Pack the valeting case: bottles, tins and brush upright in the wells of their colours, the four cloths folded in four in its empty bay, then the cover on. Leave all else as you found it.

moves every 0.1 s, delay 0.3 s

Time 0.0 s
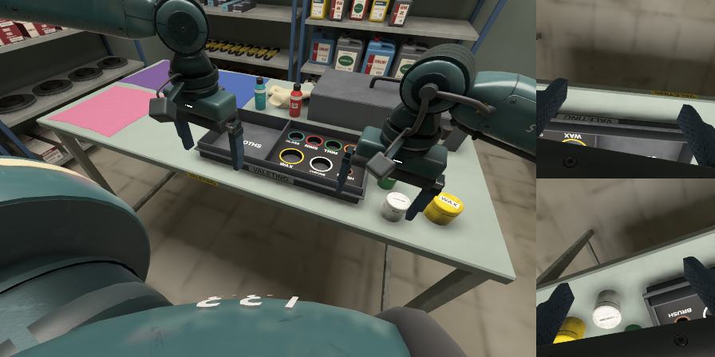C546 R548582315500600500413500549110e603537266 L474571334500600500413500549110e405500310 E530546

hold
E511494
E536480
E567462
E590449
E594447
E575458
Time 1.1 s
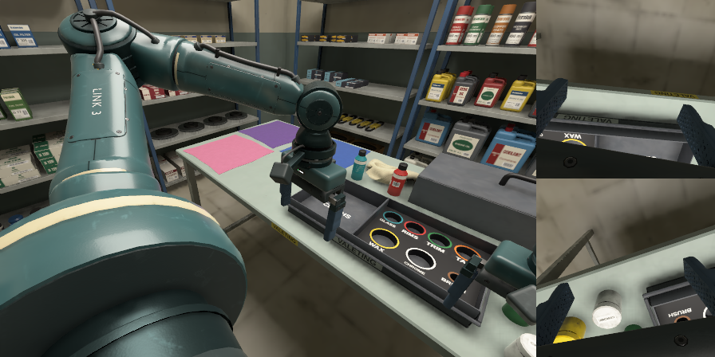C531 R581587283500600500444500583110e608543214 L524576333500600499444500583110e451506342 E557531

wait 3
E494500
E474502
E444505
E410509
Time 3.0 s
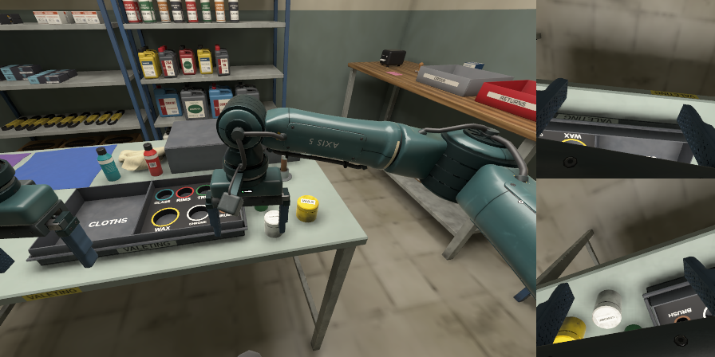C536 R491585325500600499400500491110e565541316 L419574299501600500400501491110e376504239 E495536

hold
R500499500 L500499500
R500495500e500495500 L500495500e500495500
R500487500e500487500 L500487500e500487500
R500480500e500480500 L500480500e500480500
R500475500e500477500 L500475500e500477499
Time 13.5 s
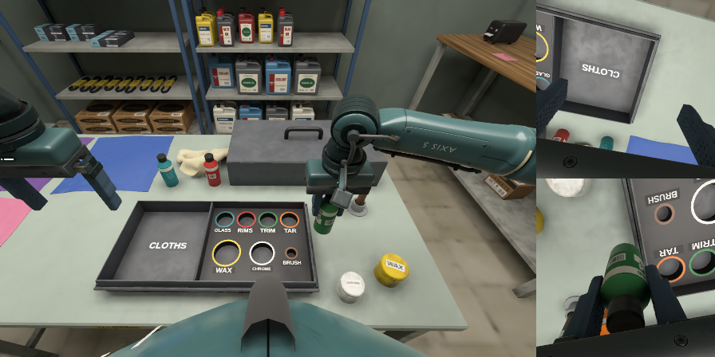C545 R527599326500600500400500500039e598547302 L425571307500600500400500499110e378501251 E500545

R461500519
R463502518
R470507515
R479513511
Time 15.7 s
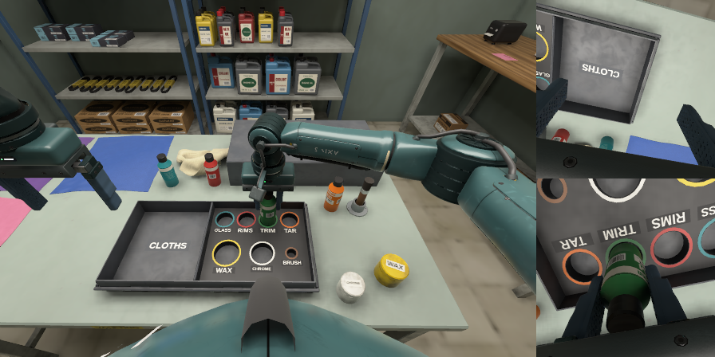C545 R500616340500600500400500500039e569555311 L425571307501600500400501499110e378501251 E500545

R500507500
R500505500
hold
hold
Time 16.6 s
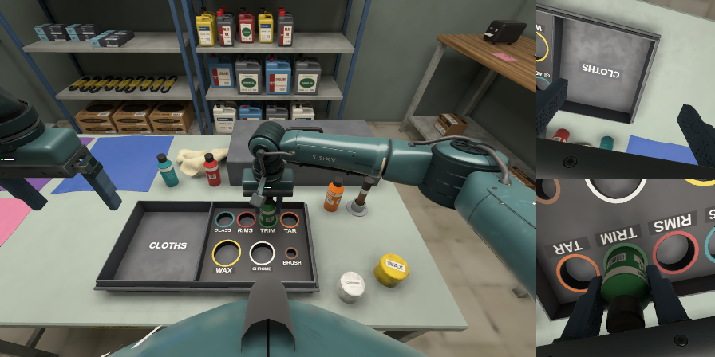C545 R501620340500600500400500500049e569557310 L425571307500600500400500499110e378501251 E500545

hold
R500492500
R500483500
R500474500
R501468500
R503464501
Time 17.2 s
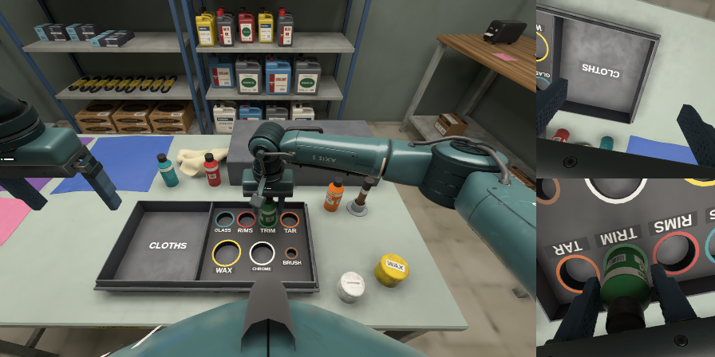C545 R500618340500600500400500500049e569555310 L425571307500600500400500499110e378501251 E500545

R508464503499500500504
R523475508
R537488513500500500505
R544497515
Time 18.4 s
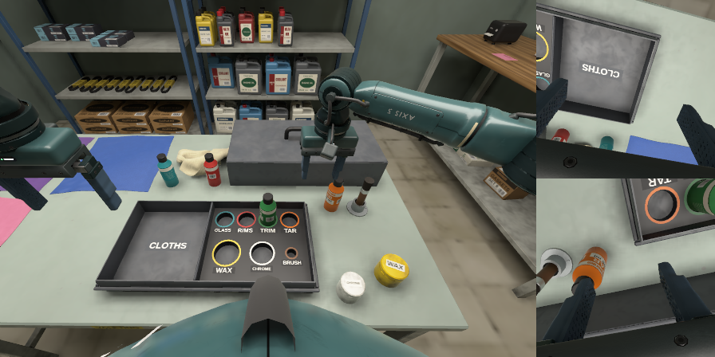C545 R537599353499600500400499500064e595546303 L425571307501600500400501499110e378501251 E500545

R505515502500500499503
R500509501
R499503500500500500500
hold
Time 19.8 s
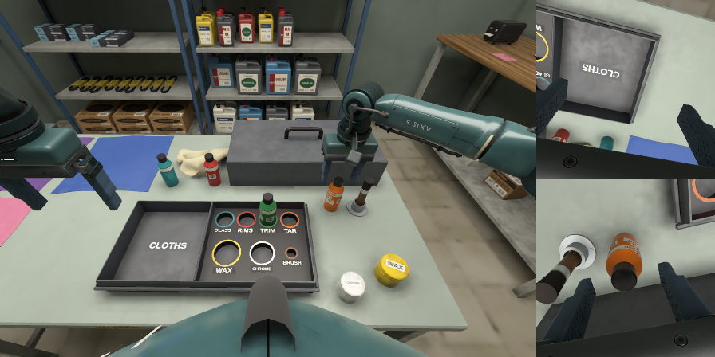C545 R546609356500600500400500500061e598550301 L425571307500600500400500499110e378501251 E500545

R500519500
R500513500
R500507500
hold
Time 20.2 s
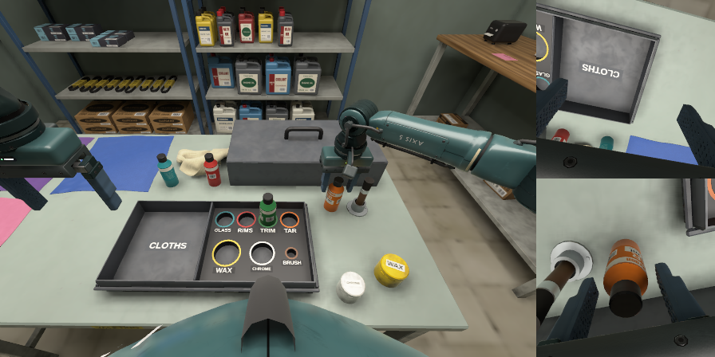C545 R547619356500600500400500500058e597554301 L425571307500600500400500499110e378501251 E500545

R500500500500500500497
R500499500500500500497
hold
hold
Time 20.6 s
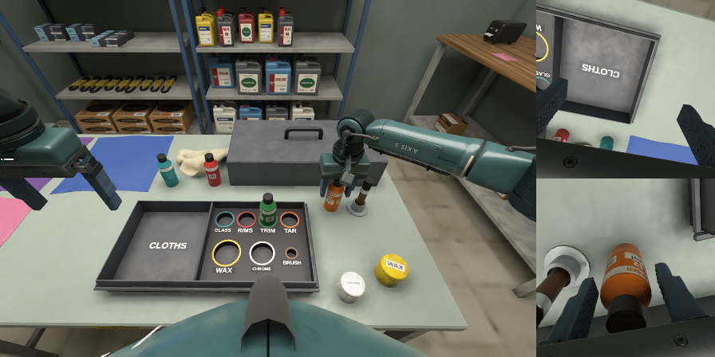C545 R547621356500600500400500500058e597555301 L425571307500600500400500499110e378501251 E500545

hold
R500500500500500500496
hold
R500500500500500500496
hold
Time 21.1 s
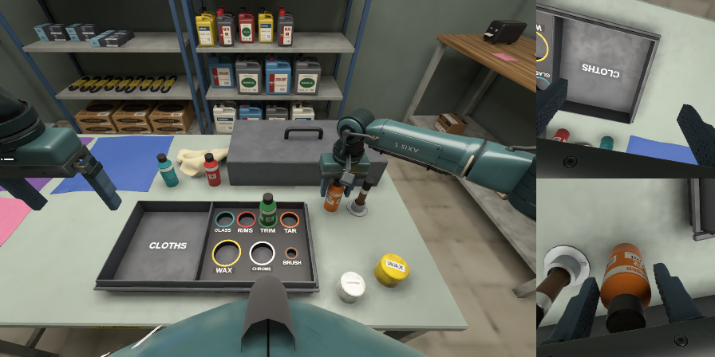C545 R547621356500600500400500500051e597555301 L425571307501600500400501499110e378501251 E500545

R500500500500500500496
hold
R500500500500500500496
hold
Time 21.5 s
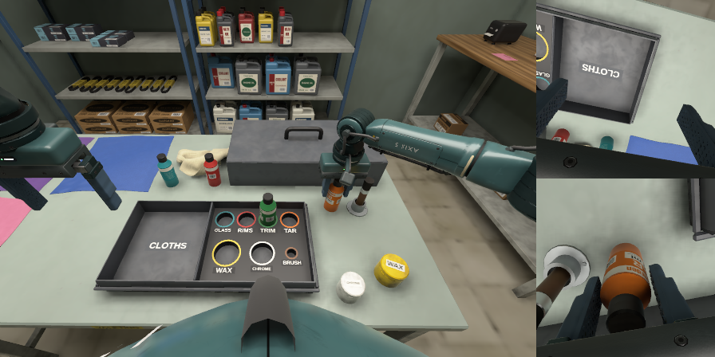C545 R547621356500600500400500500043e597555301 L425571307501600500400501499110e378501251 E500545

R500500500500500500496
hold
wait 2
R500493500
R500485500
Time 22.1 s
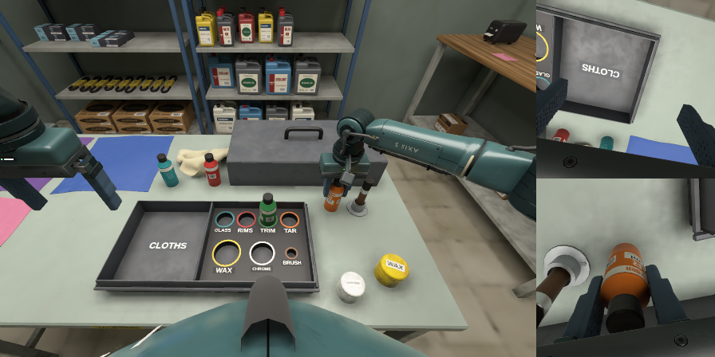C545 R547621356500600500400500500040e597555301 L425571307501600500400501499110e378501251 E500545

R500474500
R499465499
R496459498
R490461495
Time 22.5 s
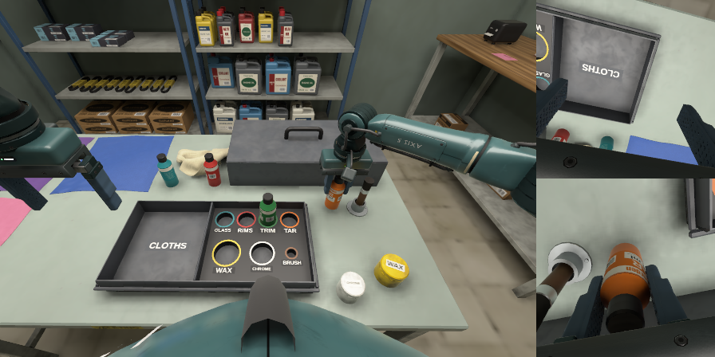C545 R547615356500600500400500500040e598552301 L425571307500600500400500499110e378501251 E500545

R478473489
R467487484
R461496481500500499500
R460499480
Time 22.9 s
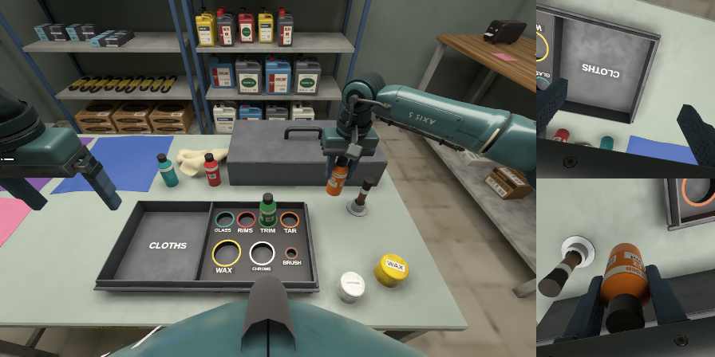C545 R542600353500600500400500500040e597546302 L425571307500600500400500499110e378501251 E500545

R460500480
R462502481
R470509485
R480515490
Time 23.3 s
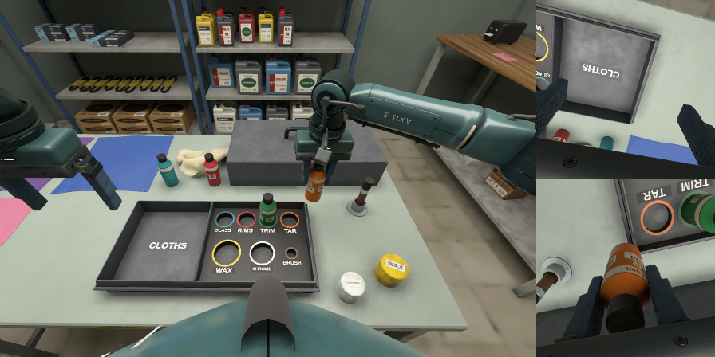C545 R525599345501600500400501500040e589546307 L425571307500600500400500499110e378501251 E500545

R489521495
R495523498
R499521500
R500515500
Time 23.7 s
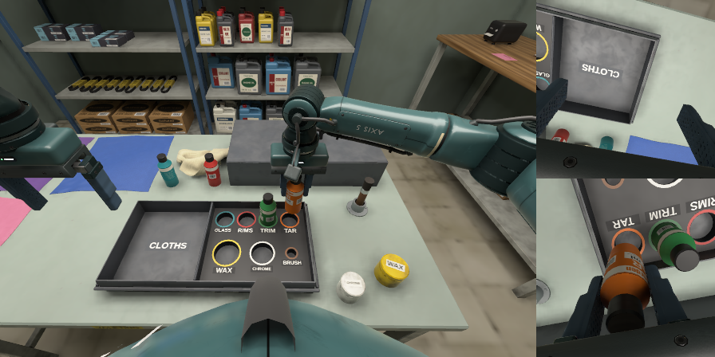C545 R515605340501600500400501500040e583550308 L425571307500600500400500499110e378501251 E500545

R501508500
hold
hold
hold
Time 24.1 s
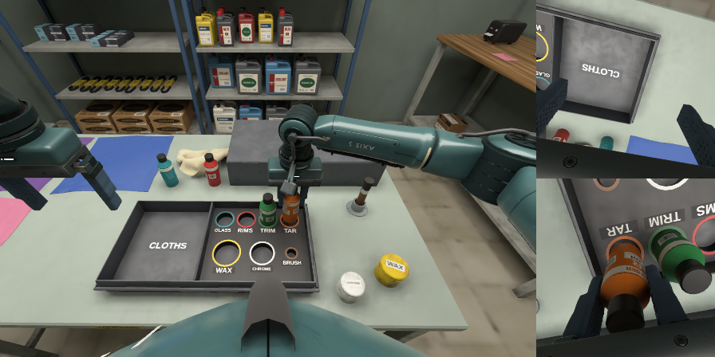C545 R515612340501600500400501500040e582553308 L425571307500600500400500499110e378501251 E500545

hold
R500503500
R500506501
R500507501
R500507500
R500507500501500500500
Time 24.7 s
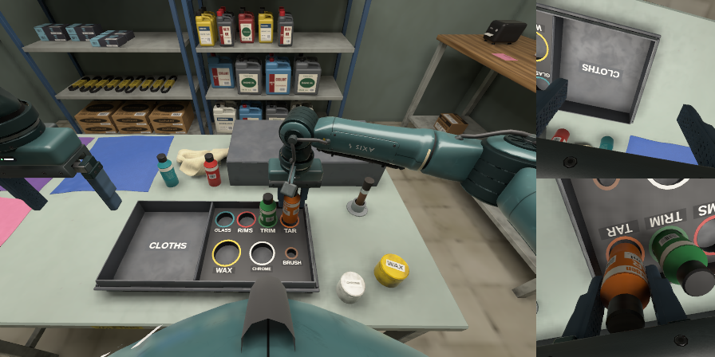C545 R515613340501600500400501500040e582553308 L425571307501600500400501499110e378501251 E500545

R500507500
R500507500
R500508500
R500507500
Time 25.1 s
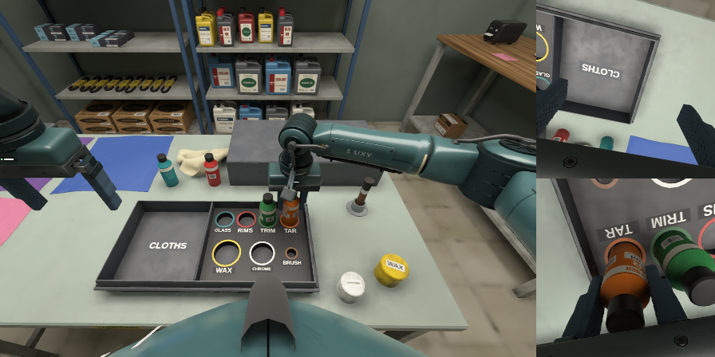C545 R515616340501600501400501500040e582555308 L425571307501600500400501499110e378501251 E500545

R500506500
R500504500
hold
hold
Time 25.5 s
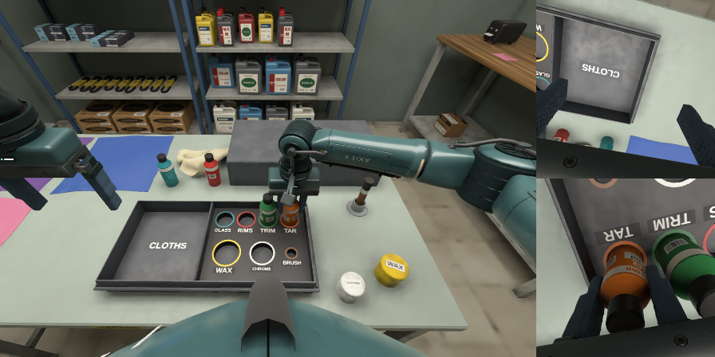C545 R515619340501600501400501500040e582556307 L425571307501600500400501499110e378501251 E500545

R500501500500500500510
R500501500500500500508
hold
hold
hold
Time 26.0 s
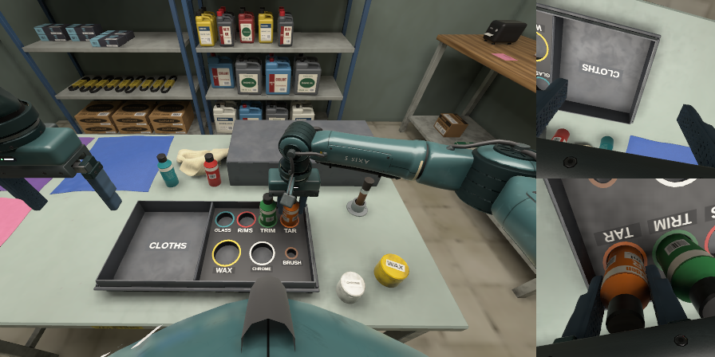C545 R515620340501600501400501500046e582557307 L425571307500600500400500499110e378501251 E500545

hold
R500492500
R500484500
R500476500499500501500
R500470499
R501465499
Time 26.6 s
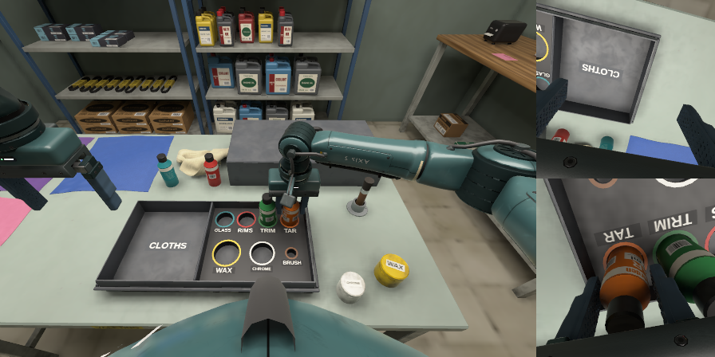C545 R515618340500600501400500500048e582555308 L425571307500600500400500499110e378501251 E500545

R505465497500500500506
R517476489
R530488481500500500507
R537497477
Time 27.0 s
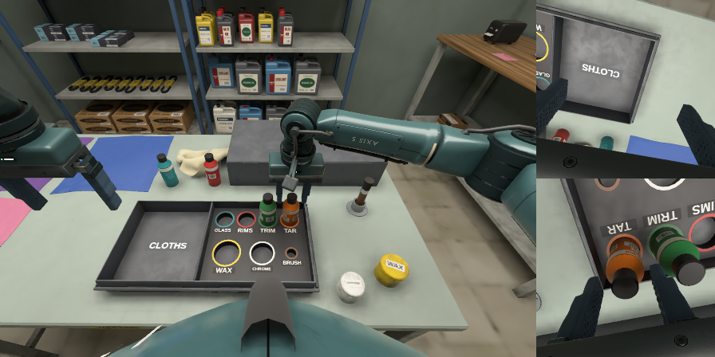C545 R515604340500600500400500500048e584549308 L425571307501600500400501499110e378501251 E500545

R539501476500500500506
R539504476
R538504476499500499506
R538504475
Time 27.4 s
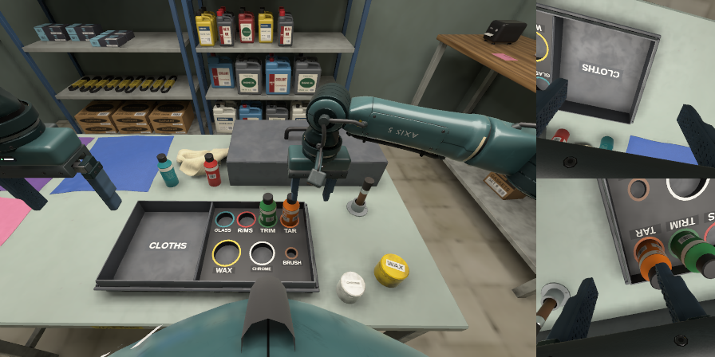C545 R528599332499600500400499500063e600547301 L425571307501600500400501499110e378501251 E500545

R539503476500500500505
R539503476500500500500
R538503475499500500506
R537504476
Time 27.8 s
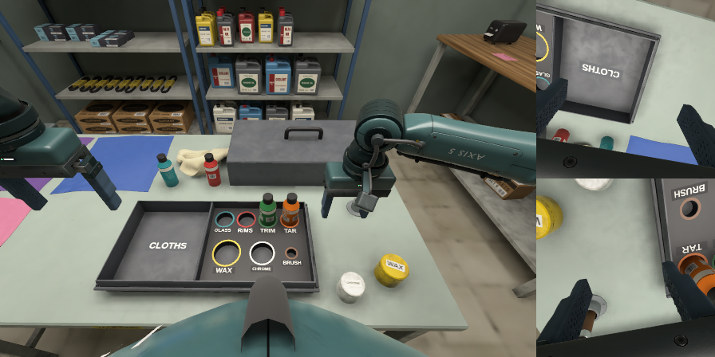C545 R545601321500600500400500500075e615547288 L425571307501600500400501499110e378501251 E500545

R536506478500500499503
R530510481500500499500
R521515486
R512520493
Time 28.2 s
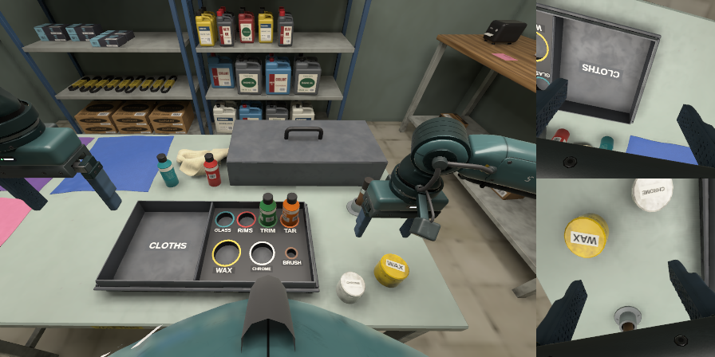C545 R562602311499600500400499500085e627546270 L425571307501600500400501499110e378501251 E500545

R505523498
R501521500
R500516500
R500509500
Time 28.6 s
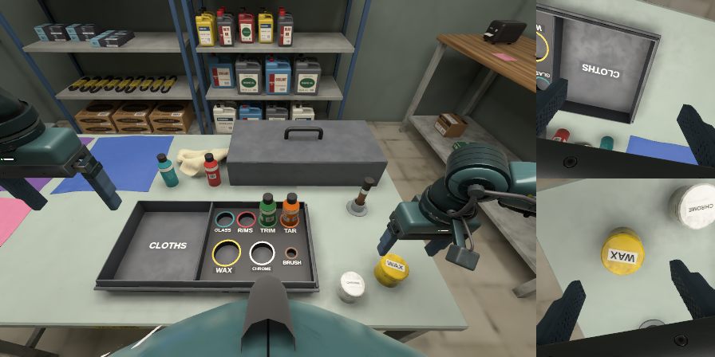C545 R570610306500600500400500500085e631546263 L425571307501600500400501499110e378501251 E500545

hold
hold
hold
hold
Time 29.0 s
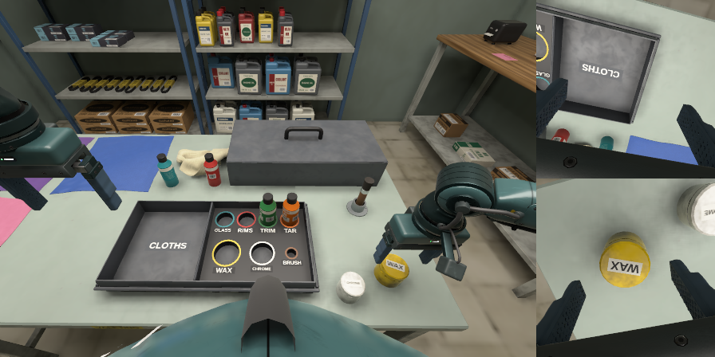C545 R570616306500600500400500500085e630548263 L425571307501600500400501499110e378501251 E500545

L498499501500499500500
L494498503501498499500
L490498506502496497500
L486497508503495496500
L483497510503493496500e491512487
L480497511504492495500e492514486
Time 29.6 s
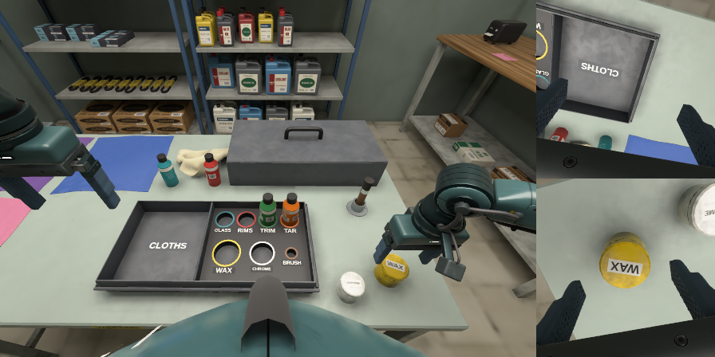C545 R570615306500600500400500500085e630548263 L424571308502600501400502497110e376503249 E500545

Re500497501 L477497511504492494500e490519485
L474499512504491493500e488525485
L473503512504490491500e488530486
L474507512504491490500e489534487
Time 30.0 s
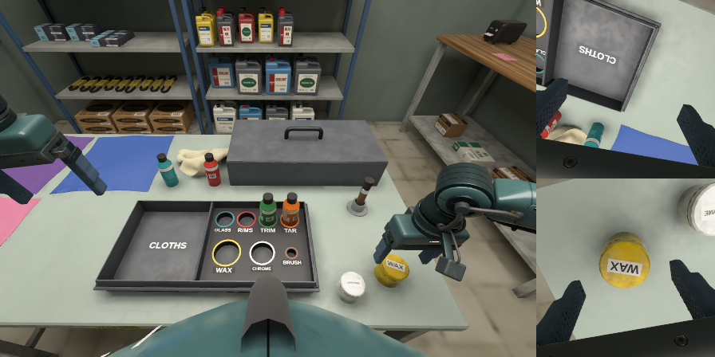C545 R570615306500600500400500500085e630547263 L416569312509599507401510486110e372509243 E500545

L476510513504492490500e491538492
L479515515503493489500e493541497
L484520516502494488500e494543502
L491524518501496488500e498545509
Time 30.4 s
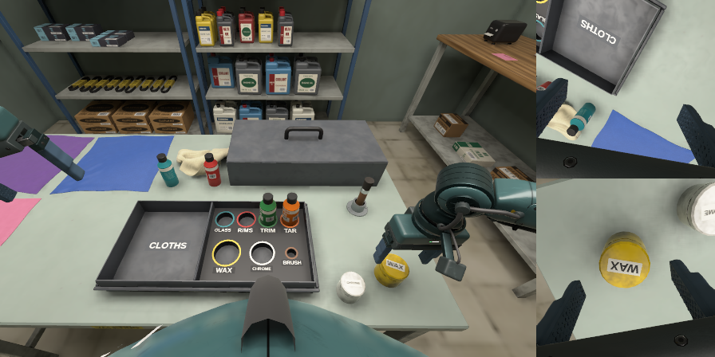C545 R570615306500600500400500500085e630547263 L405571317522596515407525474110e367525238 E500545

L499526521501499488500e502545517
L508529524500501489500e506544523
L518528528499503490500e510540530
L528526531499506491500e515536538
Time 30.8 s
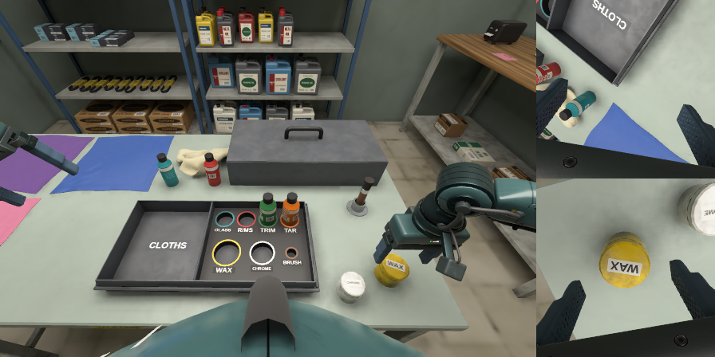C545 R570615306500600500400500500085e630547263 L399579325538590520415543469110e367544242 E500545

R500500500 L536523532499509493500e519530542
L543519533499511495500e523522546
L549513534500513497500e526514549
L552507533501514500500e529506550
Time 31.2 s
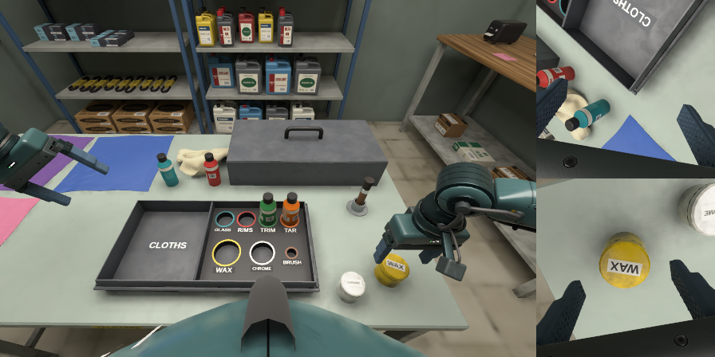C545 R570615306500600500400500500085e630547263 L408591337553584515421555474110e373560258 E500545

L552502531501515503500e532498550
L552497529502515506500e535491549
L549493527502515508500e537485545
L544492525501512510500e538478542
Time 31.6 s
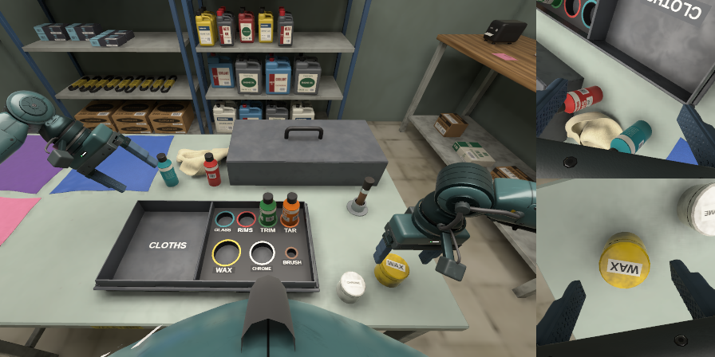C545 R570615306500600500400500500085e630547263 L429596352557582504418557490110e385563280 E500545

L537495523500508513500e538475536
L528498521499504515500e537475529
L519499520499500516500e536476524
L511498519500497515500e531476518
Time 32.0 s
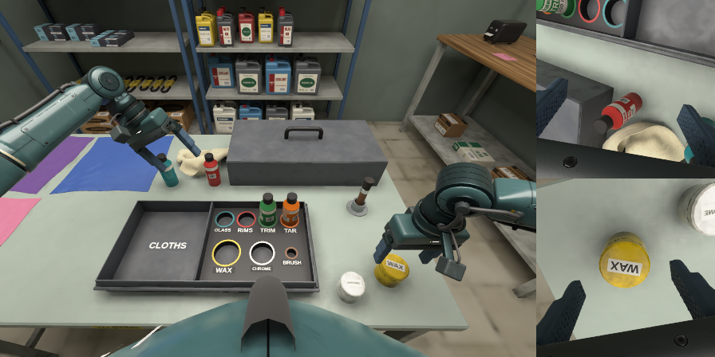C545 R570615306500600500400500500085e630547263 L449594363545589494411546508110e402554298 E500545

L506495518502496515500e527478513
L502492517503496514500e526480512
L501490515503496512500e523481509
L499490513503496511500e519484506
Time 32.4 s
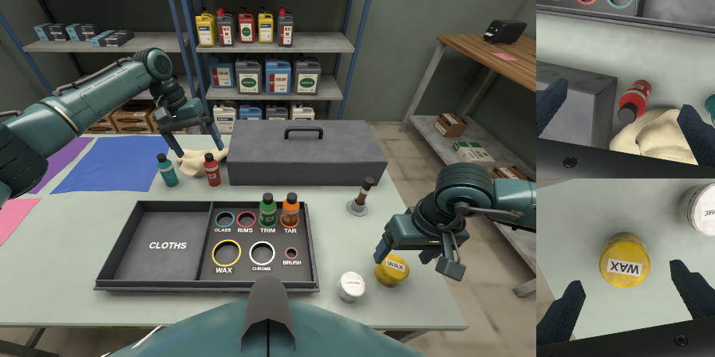C545 R570615306500600500400500500085e630547263 L457593372524597493403524507110e416544307 E500545

L499490511503497509500e517488504
L498491509503498507500e512489502
L498493506502498505500
L499495503
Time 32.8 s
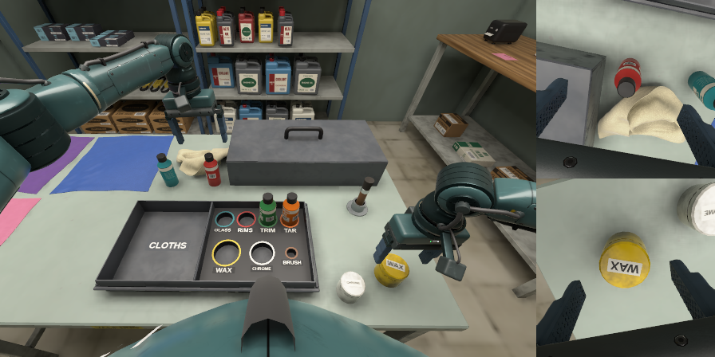C545 R570615306500600500400500500085e630547263 L457589378506600497400506502110e425537310 E500545

hold
L500500501501500500500
hold
hold
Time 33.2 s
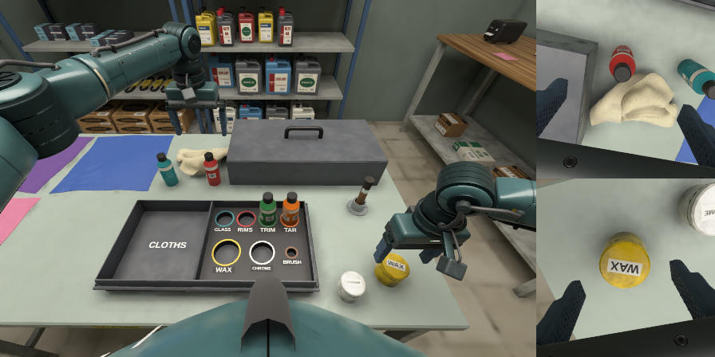C545 R570615306500600500400500500085e630547263 L456586380500600499400500500110e428534311 E500545

L500508499500500500496
L500515499
L500520500499500500496
L500522500
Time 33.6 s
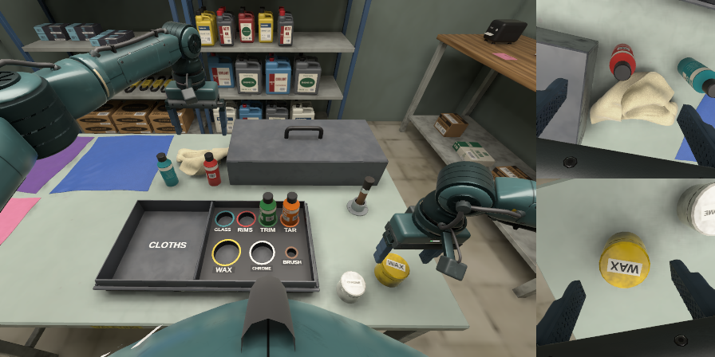C545 R570615306500600500400500500085e630547263 L457586380500600500400500500109e427535311 E500545

L501523499500500500496
L500522499
L499520500500500500496
L500516500
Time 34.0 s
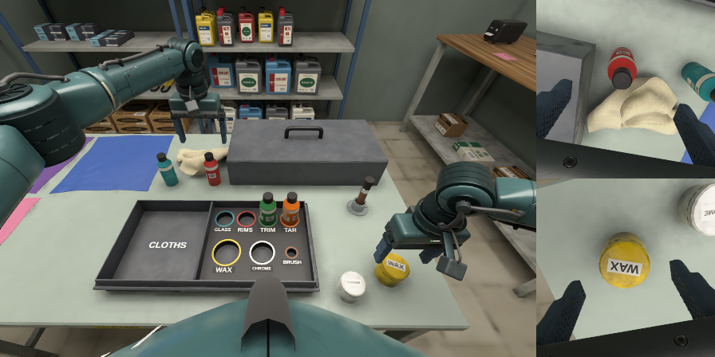C545 R570615306500600500400500500085e630547263 L457595380500600499400500500098e428540311 E500545

L501509500500500500496
hold
L500500500500500500496
hold
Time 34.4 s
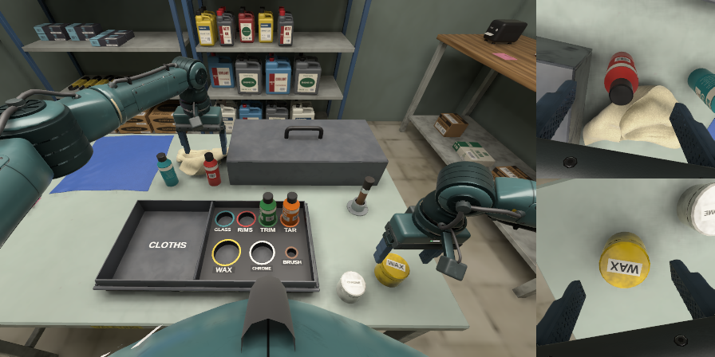C545 R570615306500600500400500500085e630547263 L457603380500600499400500499090e428544311 E500545

L500500500500500500496
hold
L500499500500500500496
hold
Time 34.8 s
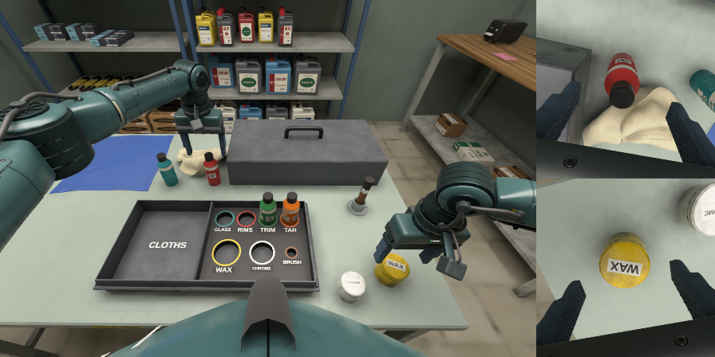C545 R570615306500600500400500500085e630547263 L457603380500600499400500499082e428544311 E500545

L500500500500500500496
hold
L500500500500500500496
hold
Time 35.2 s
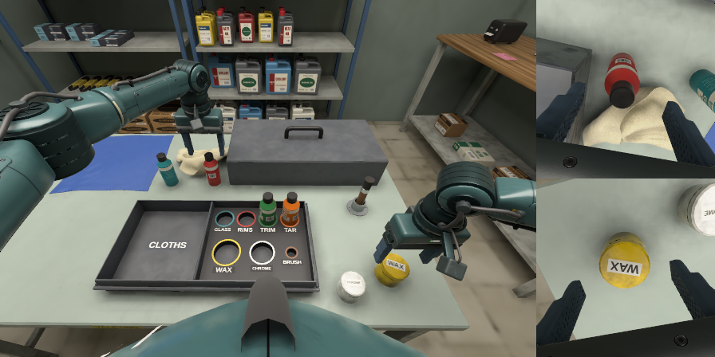C545 R570615306500600500400500500085e630547263 L457603380500600499400500499074e428544311 E500545

L500500500500500500496
hold
L500501500500500500496
L500505500
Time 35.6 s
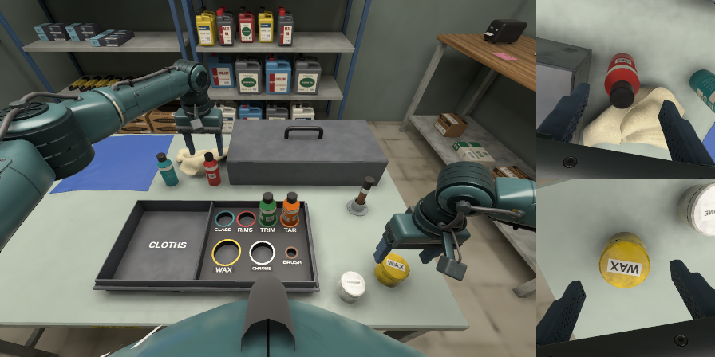C545 R570615306500600500400500500085e630547263 L457603380500600499400500499066e428544311 E500545

L501511500500501500496
L502515500
L502516500501500500496
L501515501
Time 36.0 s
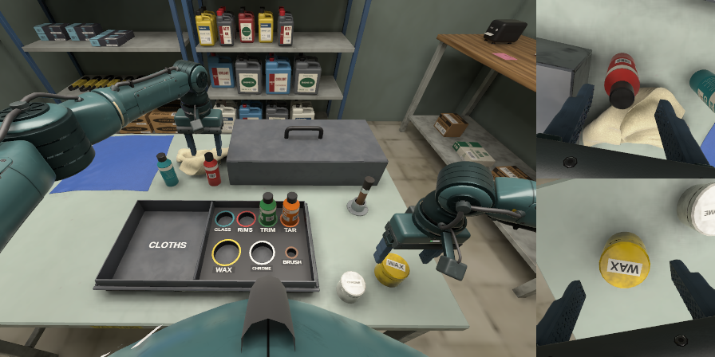C545 R570615306500600500400500500085e630547263 L457605380500600500400500499058e429545311 E500545

L500515500
L501516500
L500516500
L500515500
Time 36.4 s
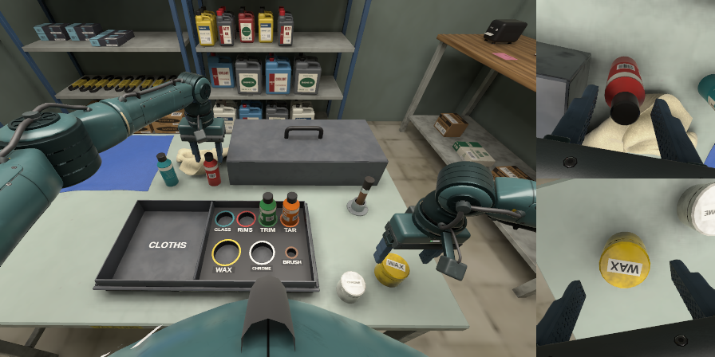C545 R570615306500600500400500500085e630547263 L457611380500600500400500500054e430548310 E500545

L500513500
L500508500
L500503500
hold
